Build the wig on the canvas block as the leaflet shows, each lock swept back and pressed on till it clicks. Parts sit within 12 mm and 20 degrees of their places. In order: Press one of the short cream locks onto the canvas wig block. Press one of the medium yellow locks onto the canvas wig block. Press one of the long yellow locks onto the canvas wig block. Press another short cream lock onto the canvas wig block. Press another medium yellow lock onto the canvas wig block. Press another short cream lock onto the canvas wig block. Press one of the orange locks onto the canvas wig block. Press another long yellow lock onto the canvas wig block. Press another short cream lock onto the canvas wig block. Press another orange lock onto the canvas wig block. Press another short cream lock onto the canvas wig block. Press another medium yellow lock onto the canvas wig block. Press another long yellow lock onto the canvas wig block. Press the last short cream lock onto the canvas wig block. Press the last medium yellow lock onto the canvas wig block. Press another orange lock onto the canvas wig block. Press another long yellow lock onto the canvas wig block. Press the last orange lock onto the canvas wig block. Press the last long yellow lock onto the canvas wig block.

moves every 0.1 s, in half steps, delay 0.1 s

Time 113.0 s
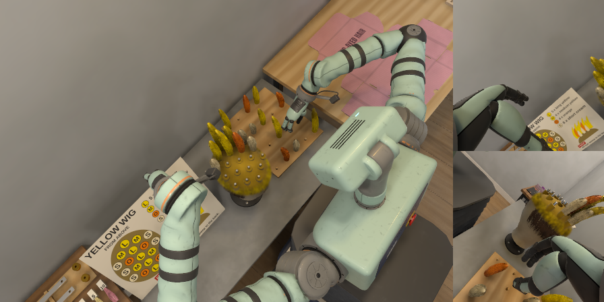C565 R527778394497600498423497436028t512519605i520560605m506560605e613729434 L447689312500600500579500439081t513510603i518411604m503410605e462687236

R516558501
R507538501
R503518500
hold
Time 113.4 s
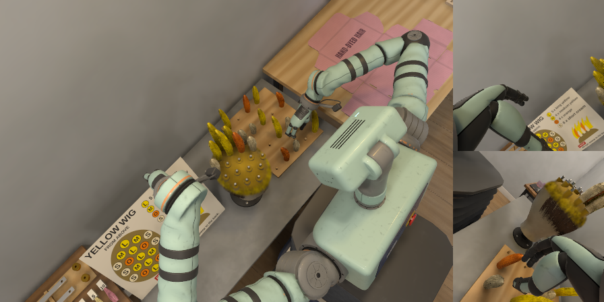C565 R529788395497600497422496437028t512519605i520560605m506560605e615734433 L447690312500600500579500439081t513510603i518411604m503410605e462687236

hold
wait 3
R499496499
hold
R500498497
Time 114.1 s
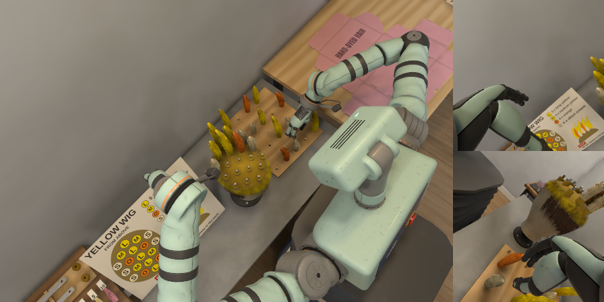C565 R528788395497600498422496437028t512519605i520560605m506560605e615734433 L447689312500600500579500439081t513510603i518411604m503410605e462687236

hold
hold
R501508499
R504522498500502500500
R504538498500506500500
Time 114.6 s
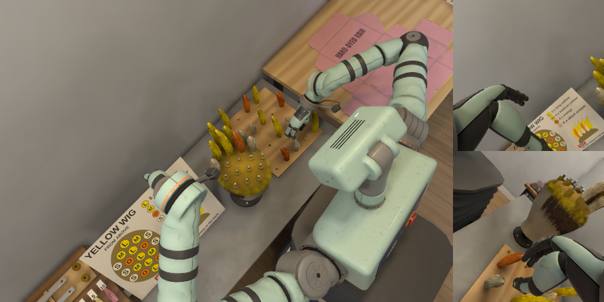C565 R528789394497600498422496438028t512519605i520560605m506560605e615736433 L447689312500600500579500439081t513510603i518411604m503410605e462687236

R504552498501510501500
R504560498501510501500
R504562496500508500500t500503500i500497500m500498500
R503552494500506500500t500504499i499499500m500499500
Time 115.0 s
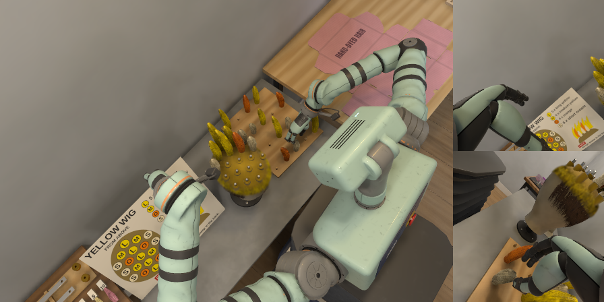C565 R529802394497600498418496443028t512519605i520559605m506560605e616744432 L447689312500600500579500439081t513510603i518411604m503410605e462687236

R504536493t501512497i499495499m499496499
R503516494t500501500i499500500m500499500
R501504499t501507498i500496499m500497499
Rt501513496i499493498m500494498
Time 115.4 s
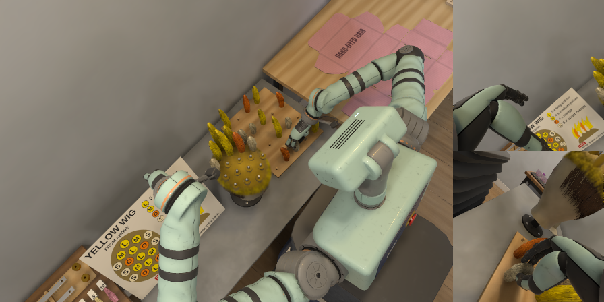C565 R529809393497600498417496444018t513526604i519556605m505557604e616748431 L447689312500600500579500439081t513510603i518411604m503410605e462687236

R501496499t502519493i499490497m499491497
hold
R501494499t502517493i499489497m500490496
R501482499
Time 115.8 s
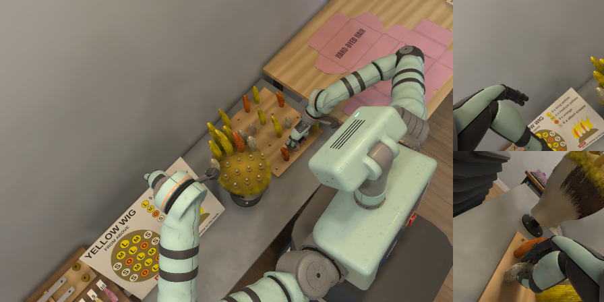C565 R529809393497600498417496444014t513529603i519555604m505556604e616747431 L447690312500600500579500439081t513510603i518411604m503410605e462687236

R500466497t502517493m500489496
R497442497
R494422494
R490408490500496500500
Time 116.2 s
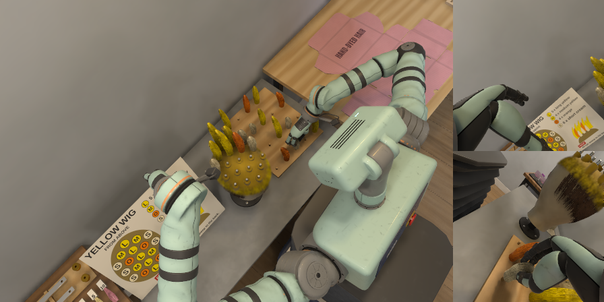C565 R529799393497600498417496444013t513529603i520554605m505556605e615740433 L447689312500600500579500439081t513510603i518411604m503410605e462687236

R486398486500492500500
R481396482499490499500
R477398478499488499500
R473400474499486501500
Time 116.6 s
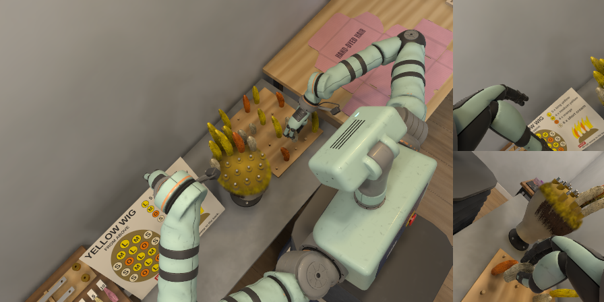C565 R525778390498600498421497439013t513529603i520554605m505556605e609730435 L447689312500600500579500439081t513510603i518411604m503410605e462687236

R471400470499484501500
R467404465499482499500
R464408463499482499500
R459412456499480501500
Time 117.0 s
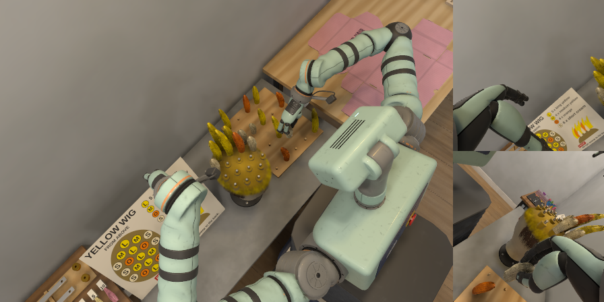C565 R518757383498600497429497430013t513529603i520554605m505556605e594724437 L447689312500600500579500439081t513510603i518411604m503410605e462687236

R454416450499480501500
R449424446499482501500
R448430442499482501500
R443438438499482501500
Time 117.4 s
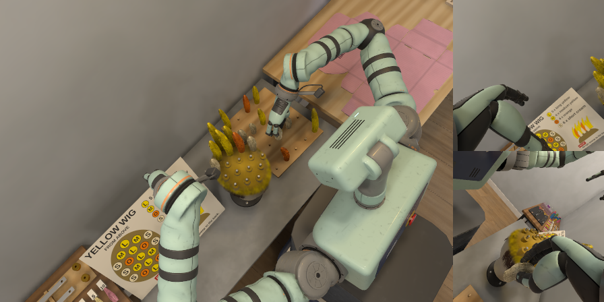C565 R508739372498600496440496420013t513529603i520554605m505556605e572718435 L447690312500600500579500439081t513510603i518411604m503410605e462687236

R439446433499484501500
R433458431499484501500
R429472429499486501500
R425486431499488501500
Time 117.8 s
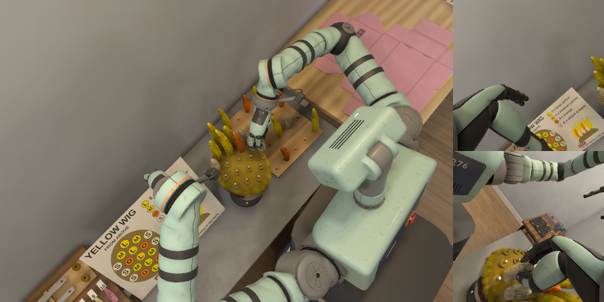C565 R494729357500600496451496413013t513529603i520554605m505556605e550712425 L447690312500600500579500439081t513510603i518411604m503410605e462687236

R422500437500490503500
R424516449499494504500
R431528468
R447528491
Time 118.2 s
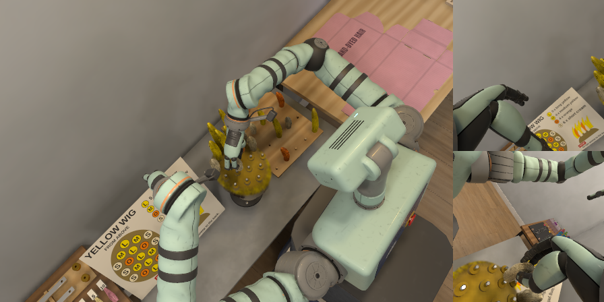C565 R477731343500600496457496410013t513529603i520554605m505556605e535713412 L447690311500600500579500439081t513510603i518411604m503410605e462687236

R466524509
R485514510
hold
hold
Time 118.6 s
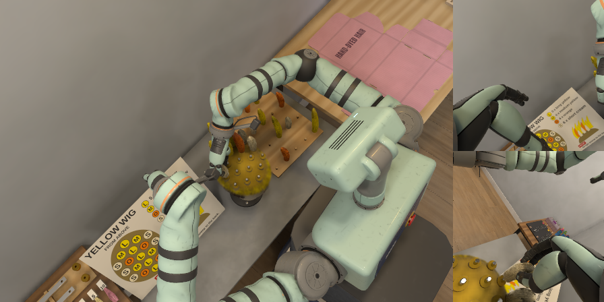C565 R470735344499600495457495410013t513529603i520554605m505556605e532716410 L447690312500600500579500439081t513510603i518411604m503410605e462687236

R503498500500500500500
hold
hold
R504496501
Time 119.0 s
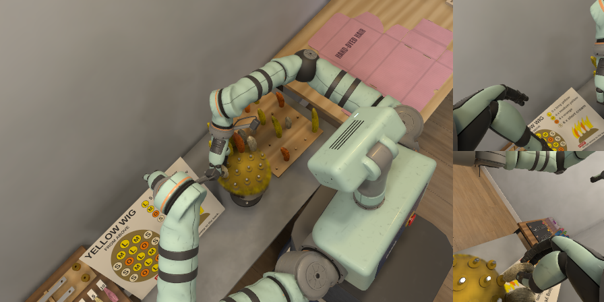C565 R470735343499600495457495410013t513529603i520554605m505556605e532716410 L447690312500600500579500439081t513510603i518411604m503410605e462687236

hold
R507496501t501517494
R507496501
hold
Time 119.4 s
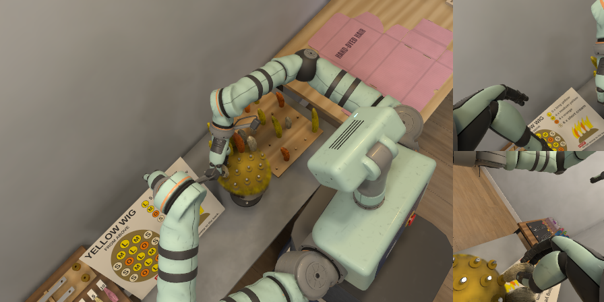C565 R471735344499600495457495410013t513529603i520554605m505555605e533716411 L447690312500600500579500439081t513510603i518411604m503410605e462687236

hold
R503502503499506501500
R503506503496510502500
R504508501496508502500
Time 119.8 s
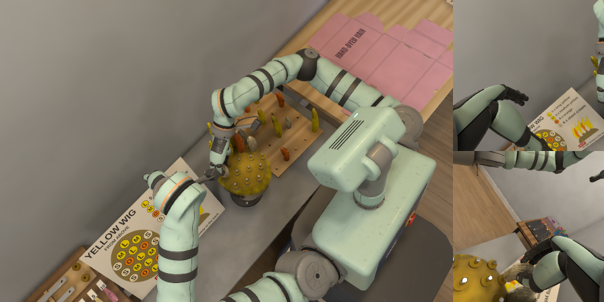C565 R470736344498600494453494412013t513528603i520553605m505555604e534717412 L447690312500600500579500439081t513510603i518411604m503410605e462687236

R504510501
R503510500
R503510500t502519492
hold
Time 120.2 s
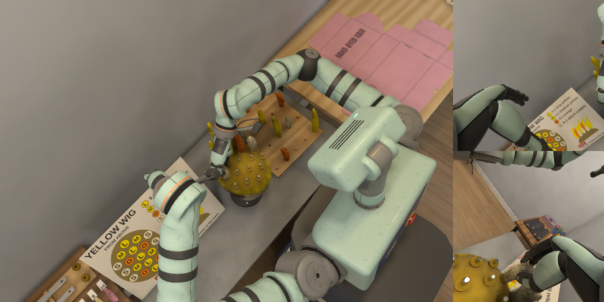C565 R471739344498600493452493413013t512528603i520553605m505555605e534719412 L447690312500600500579500439081t513510603i518411604m503410605e462687236

hold
hold
R503504500i498490497m500489495
R503514500
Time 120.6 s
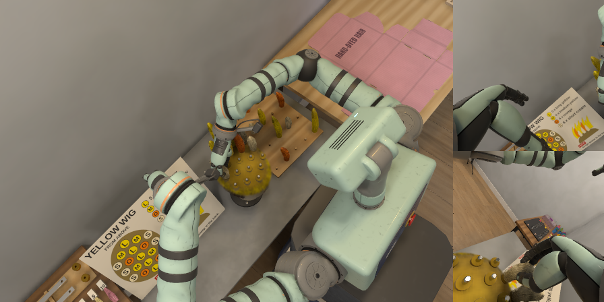C565 R470740344498600493452493413013t513529603i520554605m505556605e534720413 L447690312500600500579500439081t513510603i518411604m503410605e462687236

R503516500
R503518500
R503524500
R501528501t503520492m499490497
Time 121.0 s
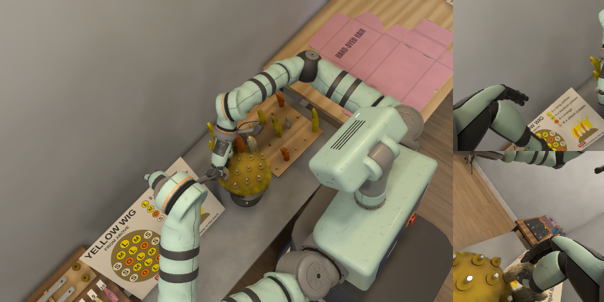C565 R471741344497600492452492413014t512529603i519554605m505556604e534721413 L447689311500600500579500439081t513510603i518411604m503410605e462687236

R501528501
hold
hold
hold
R499506501
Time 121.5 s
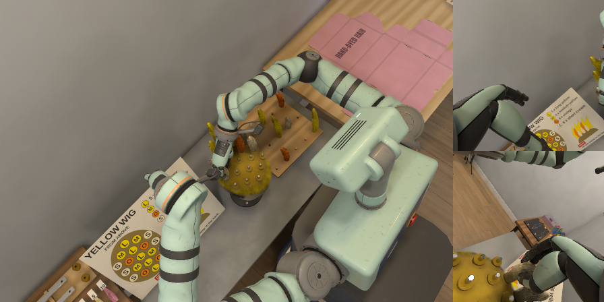C565 R471741344497600492452492413013t511529603i519554605m504556604e534721413 L447690312500600500579500439081t513510603i518411604m503410605e461687236

R499488501
R501488499
hold
hold
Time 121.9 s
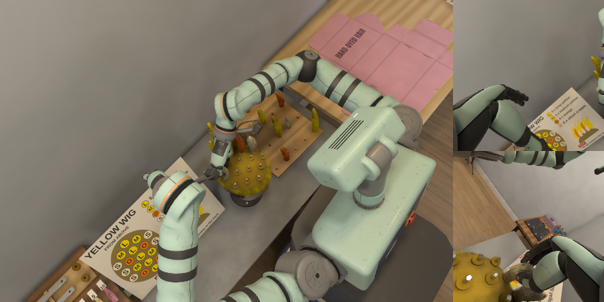C565 R470740344498600493452493413013t512529603i519553605m505555605e534720413 L447690312500600500579500439081t513510603i518411604m503410605e462687236

hold
R503492500t502516494i499492498m500492497
Rt501506498i500497499m500497499
R503490500t500499500i500501500m500501500
R506480503t500499500
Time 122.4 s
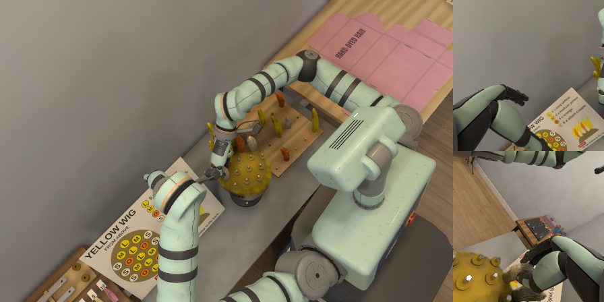C565 R470740344498600493452493413014t512528603i520553605m505555605e534720413 L447689312500600500579500439081t513510603i518411604m503410605e462687236

R510470507t500498500i500503500m500502500
R524462515m500503500
R540458525t500496500m500501500
R559460540500502500500t500495501i500501500
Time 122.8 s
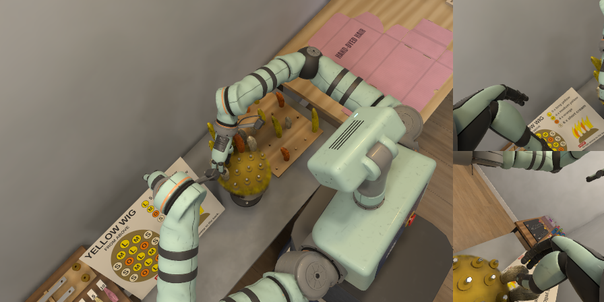C565 R474733346498600493452493413018t512526603i520556605m505558605e538715416 L447690311500600500579500439081t513510603i518411604m503410605e462687236

R573466554500504500500t500494501i500503500m501502500
R575480569501508499500
R570494581501510499500
R557508588500514497500
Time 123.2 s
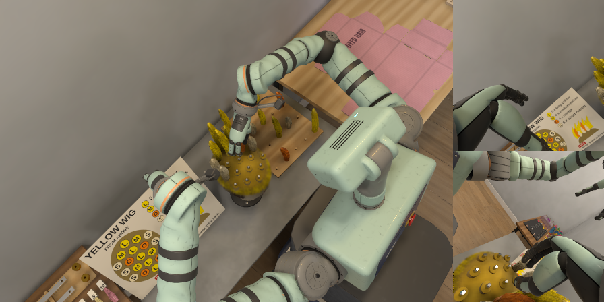C565 R488728359497600494448493415026t512520604i520559605m505559605e554714427 L447689312500600500579500439081t513510603i518411604m503410605e462687236

R547518592501516496500t501499500
R536528595503518497500
R526534597503520497500
R516540596503520497500
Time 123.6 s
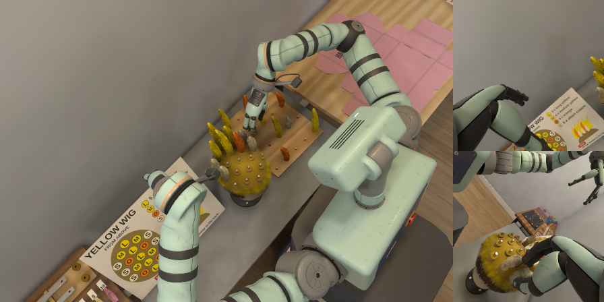C565 R496733380497600495437494422027t513520604i520559605m505560605e571718435 L447690312500600500579500439081t513510603i518411604m503410605e462687236

R509544595503522497500
R502546593503522497500
R495548589503522497500
R489554587504522498500
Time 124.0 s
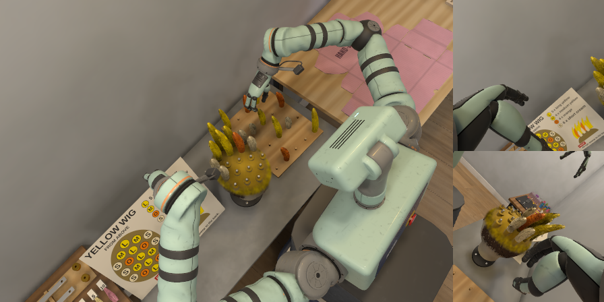C565 R497743401498600496426496433027t513519604i520559605m506560605e581723437 L447689312500600500579500439081t513510603i518411604m503410605e462687236

R486556584504522498500
R482558582504522498500
R479560580503522500500
R476564577503520500500
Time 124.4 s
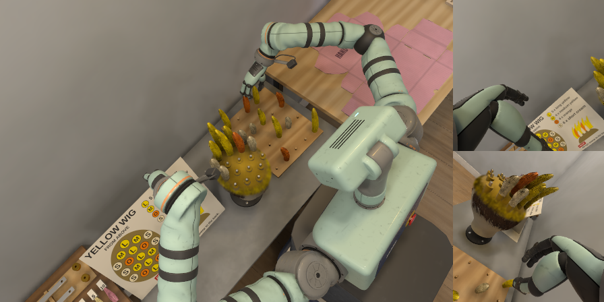C565 R493756420499600498415498447027t513519604i520559605m506560605e582730437 L447689312500600500579500439081t513510603i518411604m503410605e462687236

R475568573504520498500
R473572566503518500500
R473574557503516500500
R478576546503512500500
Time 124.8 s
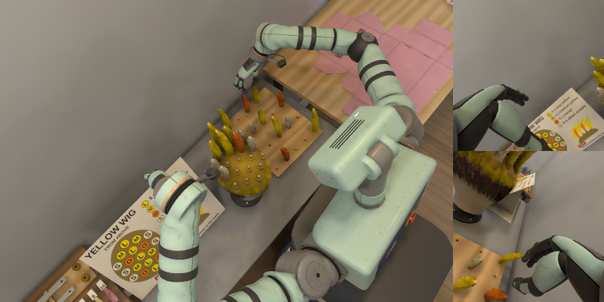C565 R487772436500600499409500459027t513519604i520559605m506560605e577738436 L447690312500600500579500439081t513510603i518411604m503410605e462687236

R482570533503508500500
R488556519
R494536506501502501500
R499518499
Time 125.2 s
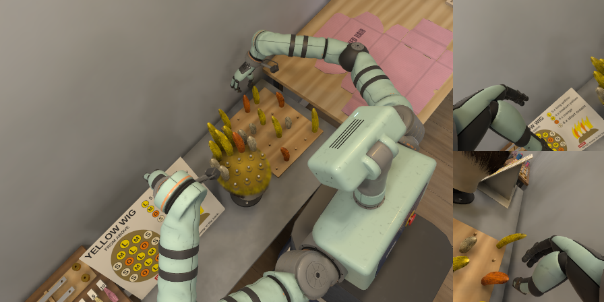C565 R483786442501600500407501463027t513519604i520559605m506560605e574744434 L447690312500600500579500439081t513510603i518411604m503410605e462687236

hold
hold
R501496499
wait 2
R500496497
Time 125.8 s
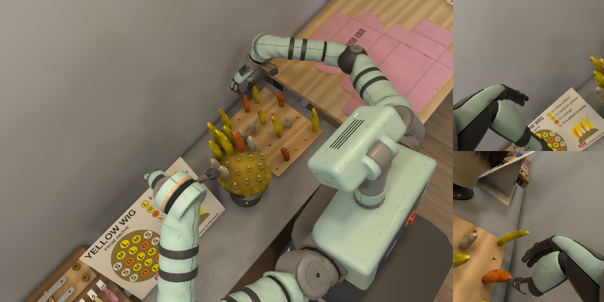C565 R483788442500600500407500464027t513519604i520559605m506560605e574745434 L447690312500600500579500439081t513510603i518411604m503410605e462687236

hold
R500498497
hold
hold
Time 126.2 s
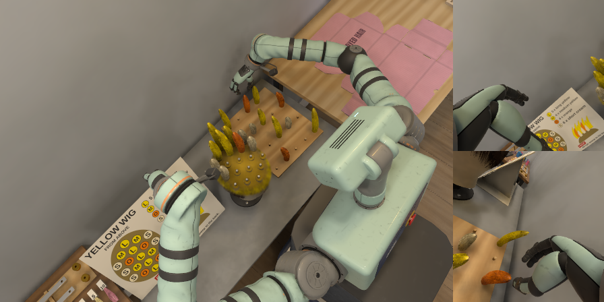C565 R483788442500600500407500464027t513519604i520559605m506560605e574745434 L447690312500600500579500439081t513510603i518411604m503410605e462687236

hold
R503510500
R504528498500502500500
R506548497500504500500
R507562496500504500500t500502500i500499500m500498500e501526493
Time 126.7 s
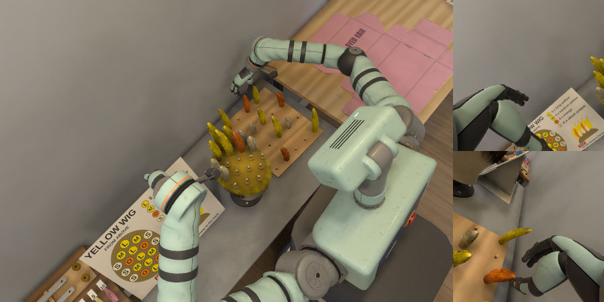C565 R483795442501600500406501465027t513519604i520559605m506560605e574748433 L447690312500600500579500439081t513510603i518411604m503410605e462687236

R507556490t500503500i501500500m500499500
R508544486501502501500t501510498i500496500m500496499
R505522489t500502500i500497500m500497500
R503504494500500500500t500507498i499497499m500496499
